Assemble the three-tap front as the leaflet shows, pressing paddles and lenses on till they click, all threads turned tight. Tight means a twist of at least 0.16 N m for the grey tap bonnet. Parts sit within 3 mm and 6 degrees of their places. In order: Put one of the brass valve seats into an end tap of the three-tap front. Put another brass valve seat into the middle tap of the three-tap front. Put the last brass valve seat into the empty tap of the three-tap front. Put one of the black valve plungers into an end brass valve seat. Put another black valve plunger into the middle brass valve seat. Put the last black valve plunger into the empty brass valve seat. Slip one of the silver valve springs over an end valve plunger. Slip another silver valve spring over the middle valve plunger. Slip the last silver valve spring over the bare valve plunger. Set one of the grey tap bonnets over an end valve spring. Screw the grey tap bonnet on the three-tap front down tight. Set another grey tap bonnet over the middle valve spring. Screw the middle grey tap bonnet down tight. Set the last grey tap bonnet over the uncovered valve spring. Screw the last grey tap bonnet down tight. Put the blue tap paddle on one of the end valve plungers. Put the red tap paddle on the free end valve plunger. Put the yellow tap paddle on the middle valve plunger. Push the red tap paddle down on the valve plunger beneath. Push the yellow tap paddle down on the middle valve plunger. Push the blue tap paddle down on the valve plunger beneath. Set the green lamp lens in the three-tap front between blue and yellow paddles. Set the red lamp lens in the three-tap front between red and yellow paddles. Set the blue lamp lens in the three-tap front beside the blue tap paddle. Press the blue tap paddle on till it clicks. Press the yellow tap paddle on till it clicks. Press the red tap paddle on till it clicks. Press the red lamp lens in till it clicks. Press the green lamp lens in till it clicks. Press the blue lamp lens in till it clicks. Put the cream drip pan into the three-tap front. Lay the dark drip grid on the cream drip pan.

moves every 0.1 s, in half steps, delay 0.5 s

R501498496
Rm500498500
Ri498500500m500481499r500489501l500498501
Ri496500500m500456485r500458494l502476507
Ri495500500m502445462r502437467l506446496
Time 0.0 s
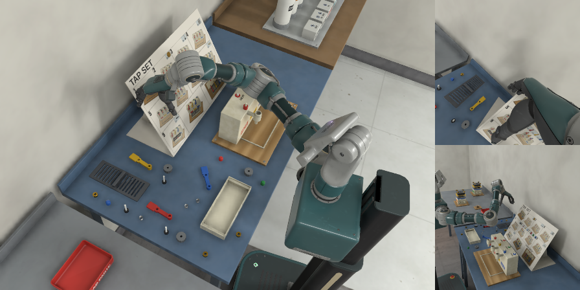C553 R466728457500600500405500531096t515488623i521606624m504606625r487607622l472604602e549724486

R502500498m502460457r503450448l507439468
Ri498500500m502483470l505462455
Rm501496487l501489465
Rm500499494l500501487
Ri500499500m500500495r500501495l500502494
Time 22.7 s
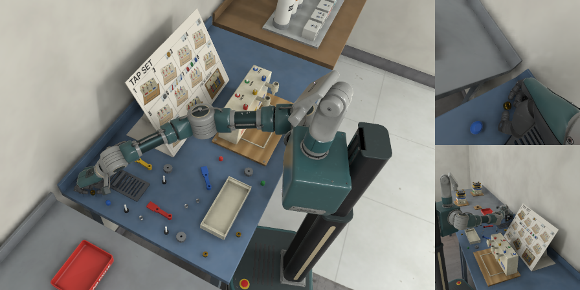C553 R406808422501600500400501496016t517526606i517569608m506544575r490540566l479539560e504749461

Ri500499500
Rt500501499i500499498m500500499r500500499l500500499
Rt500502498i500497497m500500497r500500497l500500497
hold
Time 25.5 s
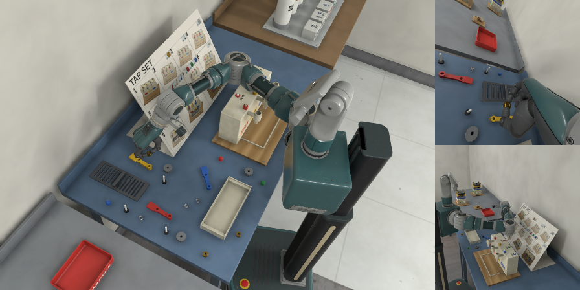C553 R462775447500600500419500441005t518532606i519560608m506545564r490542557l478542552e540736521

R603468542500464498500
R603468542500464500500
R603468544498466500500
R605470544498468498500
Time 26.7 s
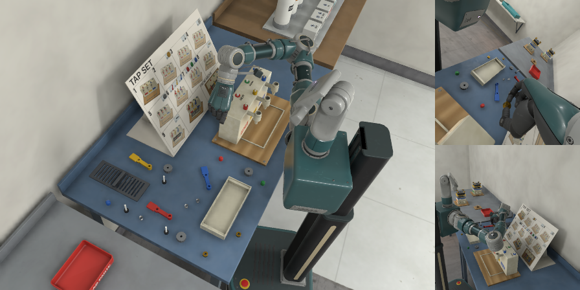C553 R527756475500600500479500402005t518532606i519560608m506545564r490542557l478542552e602726533

R534536514500492498500e542498479
R513528505
R502516500
R500506498
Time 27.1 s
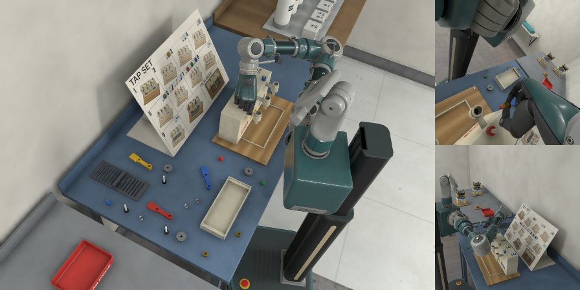C553 R546755483500600500496500400005t518532606i519560608m506545564r490542557l478542552e619725528

hold
hold
hold
hold
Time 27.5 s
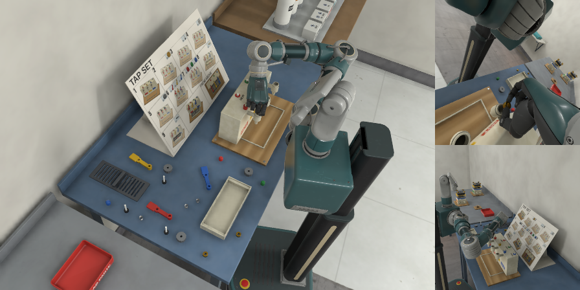C553 R555762487500600500504500400005t518532606i519560608m506545564r490542557l478542552e628725523

R496500499
hold
R497500497
hold
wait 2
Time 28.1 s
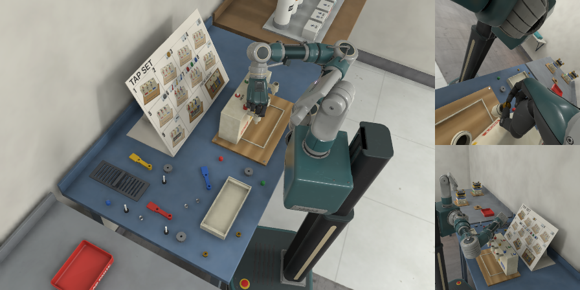C553 R555763487501600500504500400005t518532606i519560608m506545564r490542557l478542552e629725523

R500504500
R502510500
R502512500
R500510498
R500506498
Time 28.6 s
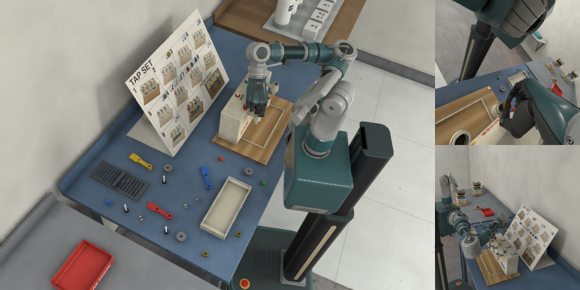C553 R555763487501600500504500400005t518532606i519560608m506545564r490542557l478542552e628724523

R502504498
R501502496
hold
R497500495
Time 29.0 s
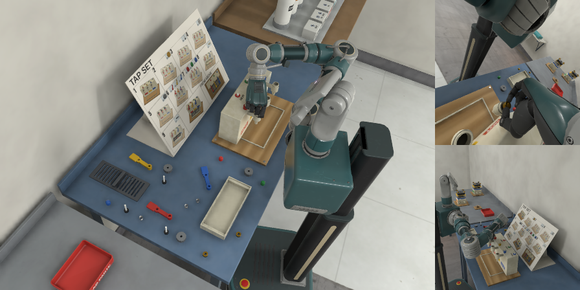C553 R555765487501600500504500400005t518532606i519560608m506545564r490542557l478542552e629724523

hold
R497500497
R496500499
R498500500
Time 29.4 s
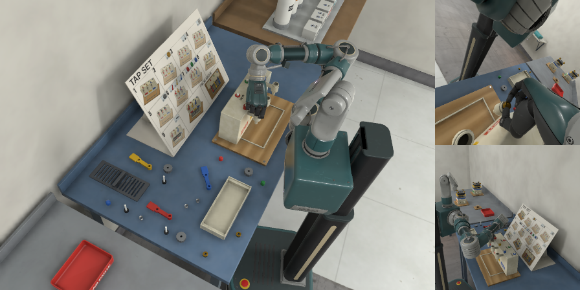C553 R555766487500600500504500400005t518532606i519560608m506545564r490542557l478542552e629724523

R500500500
R502500500
R504500499
hold
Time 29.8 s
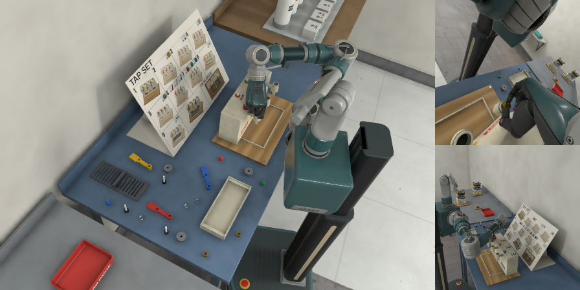C553 R555766487500600500504500400005t518532606i519560608m506545564r490542557l478542552e628724523

R503500497
R499500494
hold
R497500495
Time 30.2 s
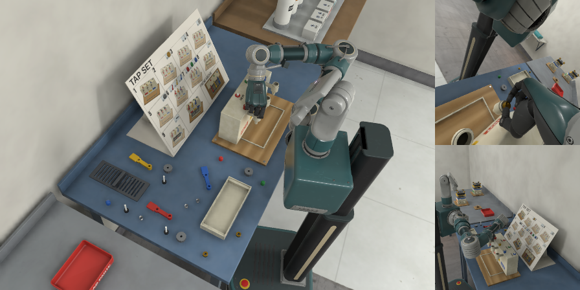C553 R555766488501600500504500400005t518532606i519560608m506545564r490542557l478542552e629724523

hold
R498500498
Rt499501500i500496498
Rt500501500i500499499
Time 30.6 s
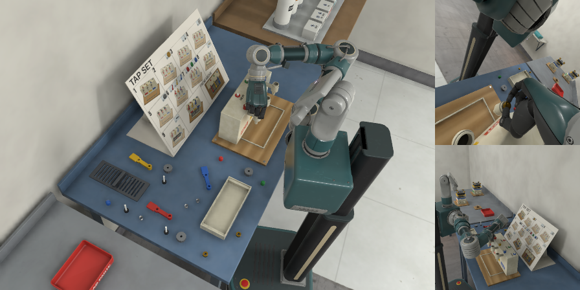C553 R555767487501600500504500400005t518532606i519560608m506545564r490542557l478542552e629724523

Rt500499500i500501500
Rt500499499
Rt500498500i500502500
Rt500497500i500503500
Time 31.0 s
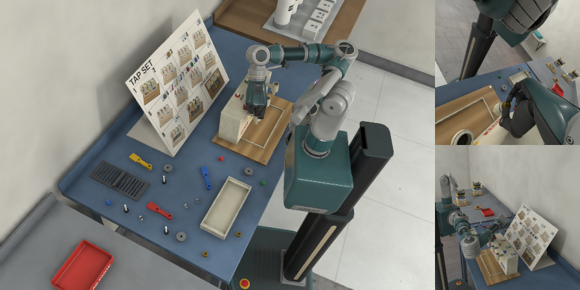C553 R555767487500600500504500400005t518532606i519559608m506545564r490542557l478542552e629724523

Rt499495501i499506500m500500502r500500501l500499501
R500500500t499497500m500499505r500500503l500498504
Rm500500506r500499504l500499503
Rm500500506r500500504l500500503
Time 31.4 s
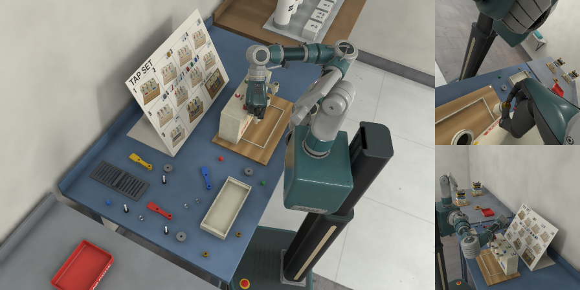C553 R555767487500600500504500400007t518531606i519561608m506545564r490542557l478542552e629724523

Rt500501500m500500505r500500503l500500503
Rr500500502l500500502
Rr500500502l500500502
Rm500500501l501500501
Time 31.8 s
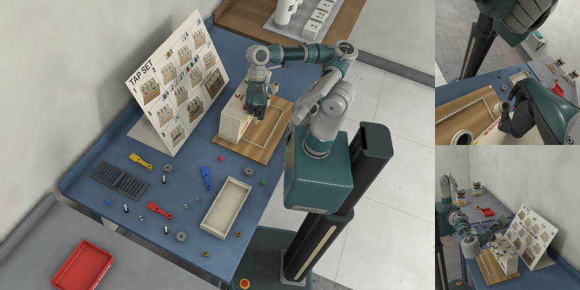C553 R555767487500600500504500400014t518527607i518566608m506544567r490542560l478540554e629724523

Rr500500502
R498498498t499498500i499502500r500499501l501499501
R498484498r500499501
R500468498r500499501
R500452498
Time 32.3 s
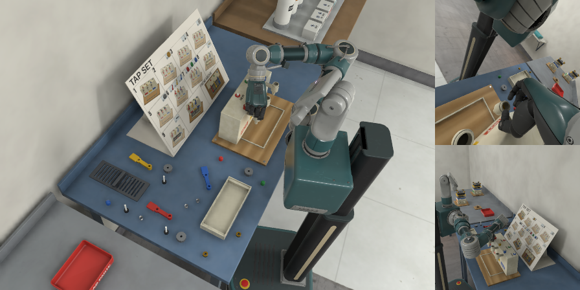C553 R555767487501600500504500400013t518527607i518567608m506544574r490542564l478540558e629724523

R498442498
R498438498
R498438498
R500438498
R500440498
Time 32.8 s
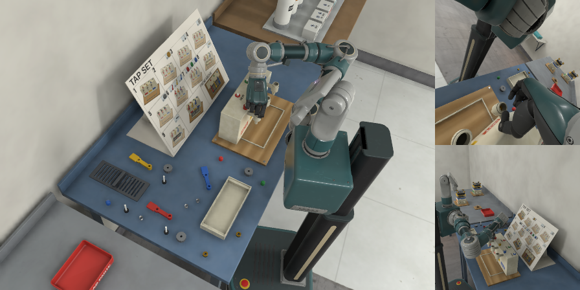C553 R555761488500600500504500400016t517526607i517569608m506544574r490540566l479539559e628724523

R500452498
R499468496
R499484496
hold
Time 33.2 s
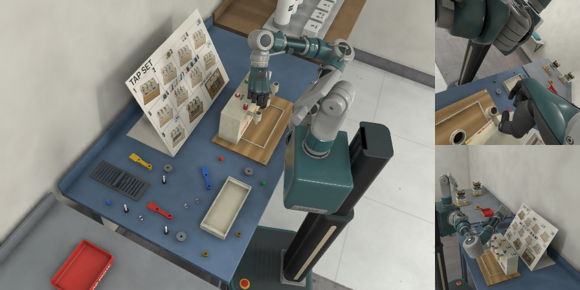C553 R555749487500600500504500400016t517526607i517569608m506544574r490540566l479539559e625725525

R500498498
hold
R500500498
R498502498
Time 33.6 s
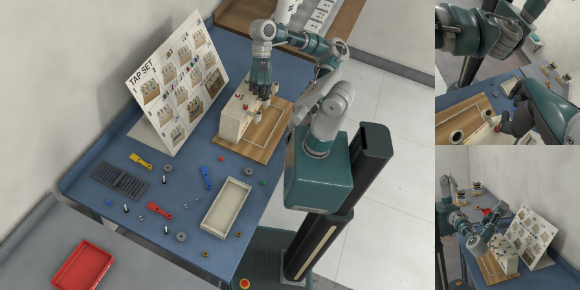C553 R555740487500600500504500400016t517526607i517569608m506544574r490540566l479539559e621725527

R495502497500498500500
R489504495500494500500
R483506494500492500500e475508511
R479508491500488500500
R474510490500486500500
R468514487500482498500
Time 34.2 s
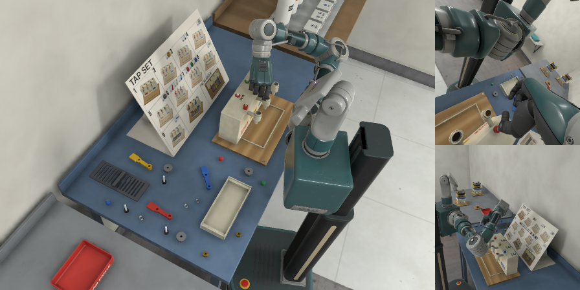C553 R555740487501600500504500400016t517526607i517569608m506544574r490540566l479539559e620725527

R463516483498480498500
R459520481498476500500
R456522476500474500500
R454526469500472498500
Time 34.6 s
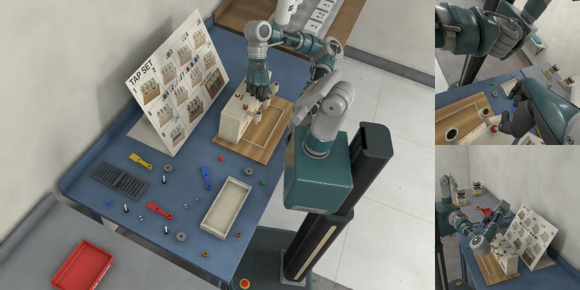C553 R551742486501600500511500401016t517526607i517569608m506544574r490540566l479539559e613726530

R451528464498470498500
R450532458498468500500
R449534452498466500500e402510496
R451536444498464498500
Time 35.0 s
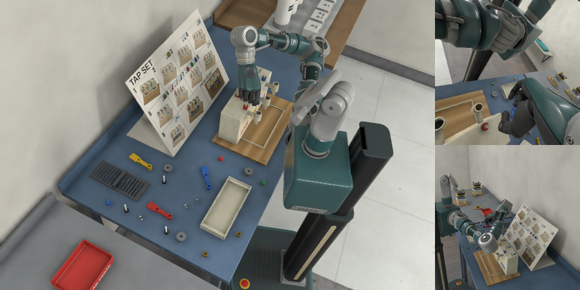C553 R543746483502600499527499404016t517526607i517569608m506544574r490540566l479539559e598727534

R455540436500462498500e395512482
R458544431500460500500e394514472
R462542426498460500500e395514464
R467544419498460498500e394520453
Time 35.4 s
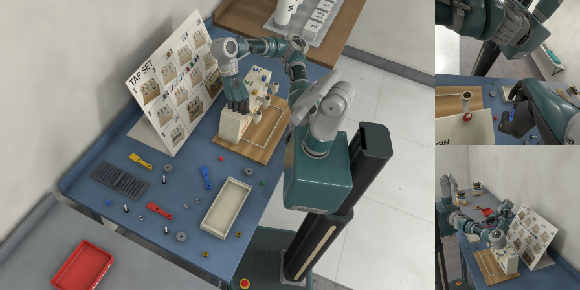C553 R532752476504600499548497412016t517526607i517569608m506544574r490540566l479539559e577729534

R475548412498458500500e397520446
R482550410498456500500e398522434
R488546407500458500500e404520427
R495546405500458500500e411524420
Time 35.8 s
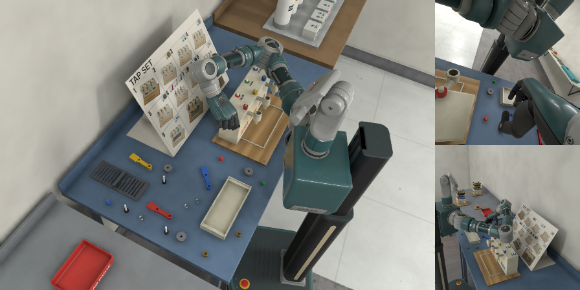C553 R522761463506600500571496429016t517526607i517569608m506544574r490540566l479539559e553732528

R503546404498458502500e421524416
R511546406498456502500e429522414
R516542409498458502500e435520405
R520540410498460502500e444520403
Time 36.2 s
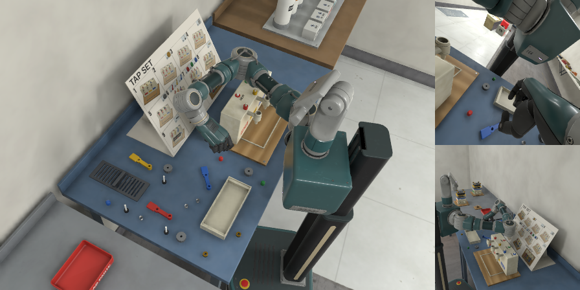C553 R517770447507600500587494451016t517526607i517569608m506544574r490540566l479539559e536735519

R526538414498460502500e452518403
R531536419498462502500e461516403
R534532424497464503500e469514409
R537528428497466503500e477514413
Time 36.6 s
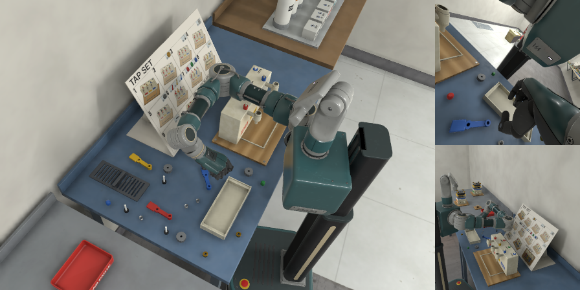C553 R517780427507600502598494481016t517526607i517569608m506544574r490540566l479539559e518740500

R537526435497468503500e482510416
R536524441497470503500e488512426
R534520448497474503500e493510433
R533518454498476502500e496506438
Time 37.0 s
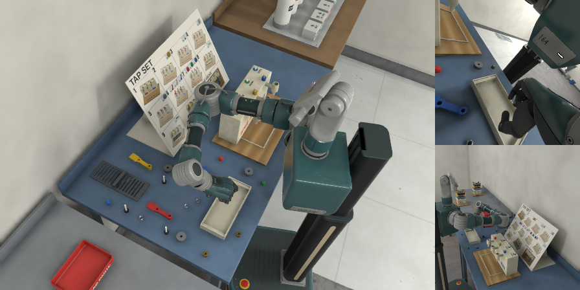C553 R521788409505600503599494510016t517526607i517569608m506544574r490540566l479539559e507744479

R529514462498480502500
R526512467498482502500
R522510474498486502500
R517506481500490502500
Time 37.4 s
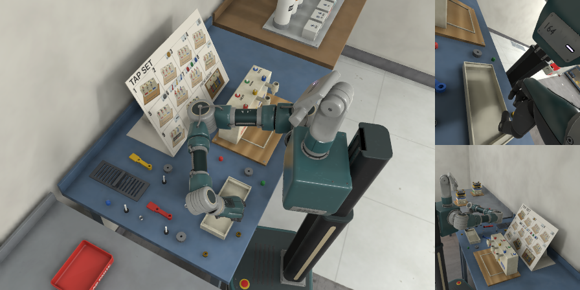C553 R529794395502600502594497534016t517526607i517569608m506544574r490540566l479539559e503746461

R511504486500494502500
R508502494500496500500
hold
hold
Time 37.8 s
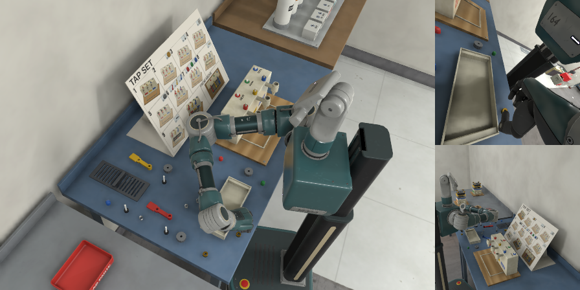C553 R535798386501600501587499550016t517526607i517569608m506544574r490540566l479539559e503748447

hold
hold
hold
R504500499
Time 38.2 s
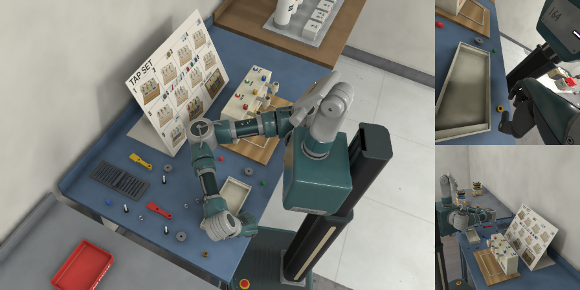C553 R537799384500600501585499553016t517526607i517569608m506544574r490540566l479539559e503748444

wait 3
R502516500500500502500
R502532500e506524501
R502540498e511544505
R502538498498498500500e512540503
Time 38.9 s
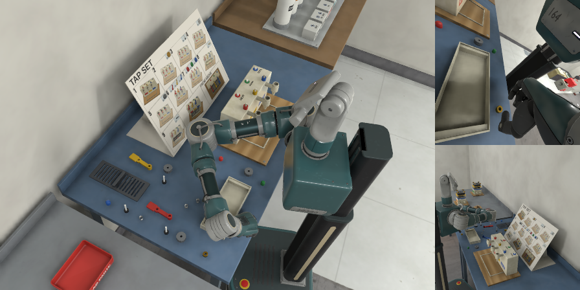C553 R537799384500600501585499553016t517526607i517569608m506544574r490540566l479539559e503749444

R502530498e508524502
R502520498500500502500e504512501
R502512498
R502508500
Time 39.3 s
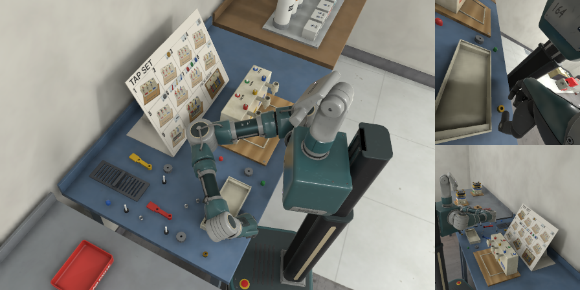C553 R537803384500600501585500553016t517526607i517569608m506544574r490540566l479539559e504753445

R500504500
hold
hold
R500498500
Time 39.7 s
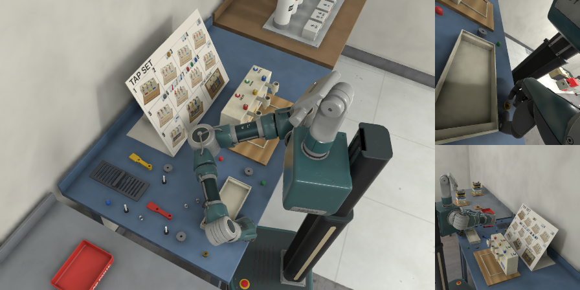C553 R537808384500600500584500554016t517526607i517569608m506544574r490540566l479539559e505757445

R500496500
hold
R502498498
Rt501503500i501497500
Rt501505500i501494500
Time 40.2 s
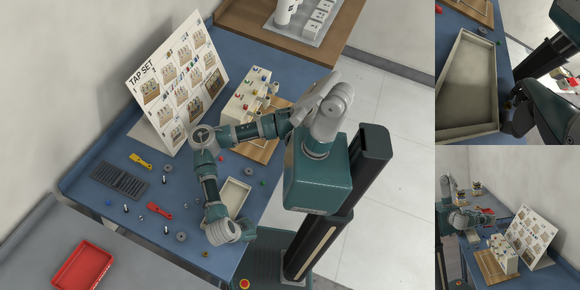C553 R537809384499600500584500554016t517526607i517569608m506544574r490540566l479539559e506757445

hold
Ri500494500
Ri501495500
Rt500501500i501494500
Rt500503500i501497500
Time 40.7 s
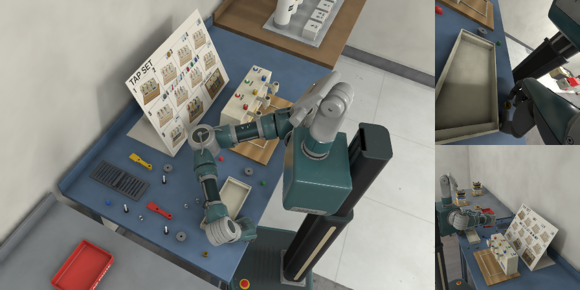C553 R537809384499600500584501554012t517528607i518566608m506544574r490540566l479539559e505757445

Rt500501499i500498499
Rt500503497i500497497m500500497r500500497l500500498
Rt500502498
Rt501504498i501495498m500500497r500500497l501500497
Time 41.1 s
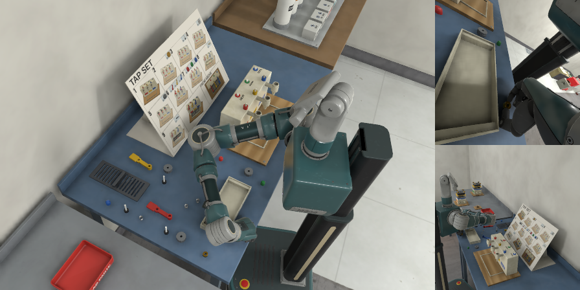C553 R537809384499600500584501554006t518530607i518560609m506544574r490540566l479539559e505757445

Rt500503499m500500497r500500497
Rm500500497r500500497l501501498
Rm500500497r500500497l500500498
hold
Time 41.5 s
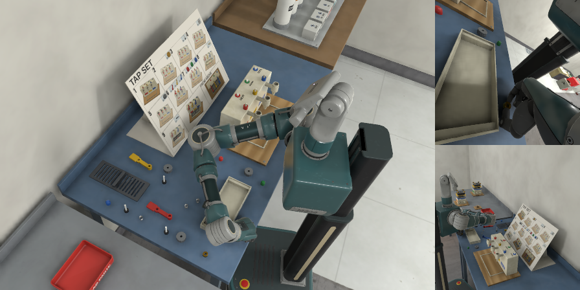C553 R537809384499600500584501554005t518532606i518560608m506544572r490540564l479539558e505757445

R502498500m500500497r500501498l500500498
R503490505
R504478511500502500500
R507460524500506500500m500501499r499501499l500501499
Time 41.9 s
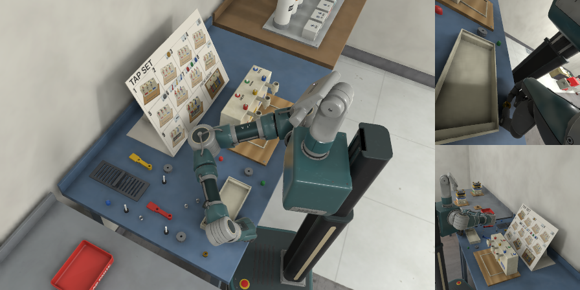C553 R537809384499600500584501554004t518532606i519559608m506544568r490540561l479540555e505757445

R512444540500514500500e491470549
R514432556500520500500e486442571
R516424567500526500500e491436584
R519420572500528498500e501448597
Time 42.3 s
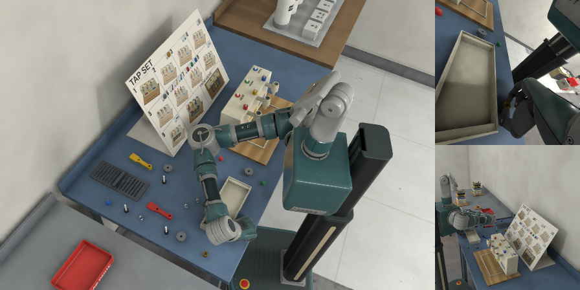C553 R538807384499600500584501554004t518533606i518560609m506544565r490541559l479540553e505757445

R520422574500530498500e511454597
R518424574502532498500
R518424574502532498500
R518424574500532498500
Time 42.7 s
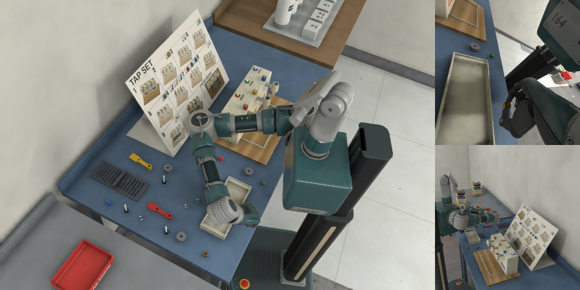C553 R540793396499600500591501541005t518533606i518560609m506545565r490542558l478541552e503746459

R518424574502532500500
R520424574502532500500
R520424572502530498500
R519426572500528498500e581456596
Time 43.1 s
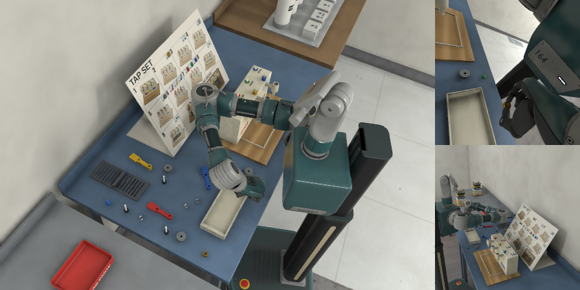C553 R543778410499600500597501522005t518533606i518560609m506545565r490542558l478541552e505739475

R517426571500528498500e592456593
R516434565502524498500
R514444555502518498500
R510460537
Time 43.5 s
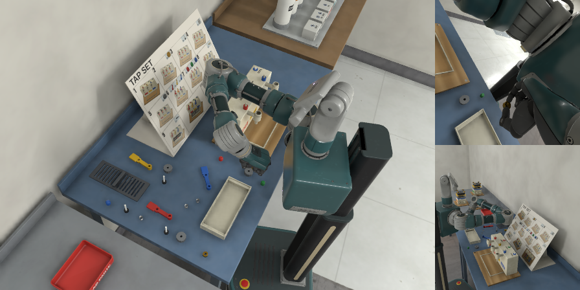C553 R548760428499600500600501496005t518533606i518560609m506545565r490542558l478541552e519728503

R505474522i501494496r500501499l500501500
R503488507502500500500
R502496500
hold
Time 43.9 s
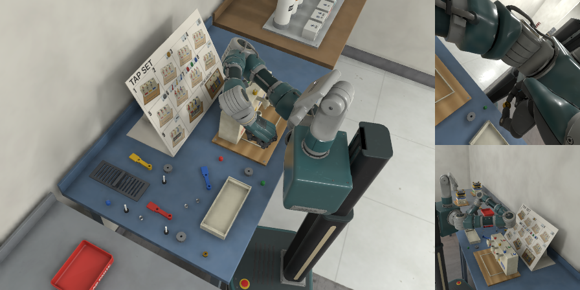C553 R551746443500600500598500479005t518533606i518560609m506545565r490542558l478541552e537721519

hold
hold
hold
R501500494
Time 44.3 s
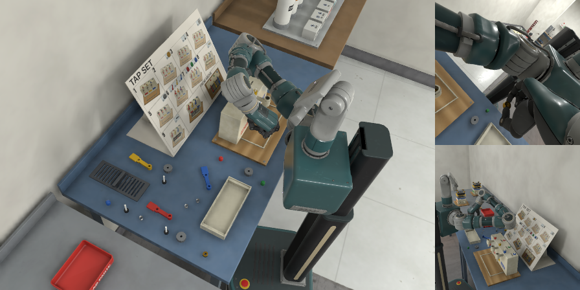C553 R552742446500600500598500478005t518533606i518560608m506545565r490542557l478542552e540720521

hold
hold
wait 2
R503494497
R503484497e505486505
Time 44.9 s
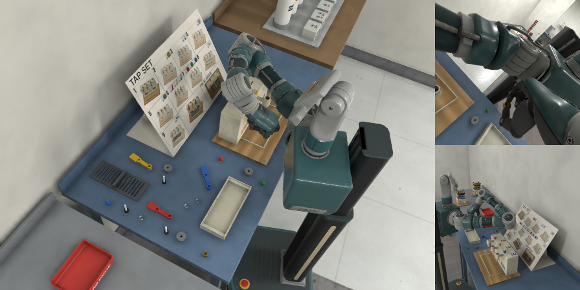C553 R552742446500600501598500478005t518533606i518560608m506545565r490543557l478542552e540720521

R501472496e505472505
R500460498e507460506
R502452498e505456503
R503446497e503454503
R501454496t499501500e503460503
R501466496e503470505
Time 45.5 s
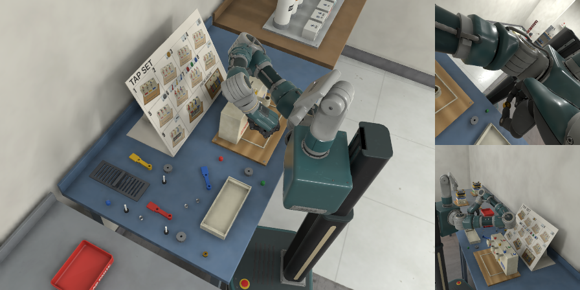C553 R552741445500600501598500478005t518533606i518560608m506545565r490543557l478542552e540718520

R502466498e505468505
R502460498e505462503
R503462497e503464503
R503462497e503466503
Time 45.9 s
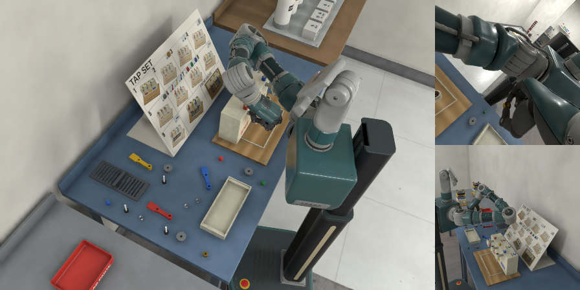C553 R552730445500600501598500478005t518533606i518560608m506545565r490543557l478542552e540707520

R501464496e503468505
R500462498e503466503
R502460498e505462503
R503460497e505462505
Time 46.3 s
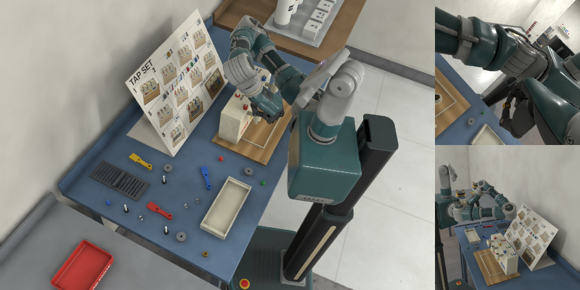C553 R552723446500600501598500478005t518532607i518559608m506545565r490543557l478542552e540701520

R503458497e505460505
R501458496t500503498i501494497e503460503
R501462496e503466505
R503458497e503464505
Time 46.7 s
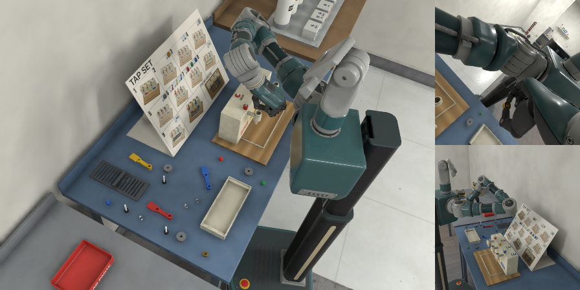C553 R552715445500600501598500478005t518532607i518559608m506545565r490543557l478542552e540693520

R502458498e507460506
R503464497e507462506
R503476497e507472506
Re505488505
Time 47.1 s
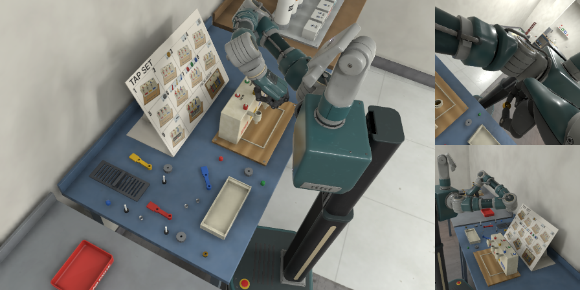C553 R552705445500600501598500478005t518532607i518559608m506545565r490543557l478542552e540682520

hold
hold
hold
hold
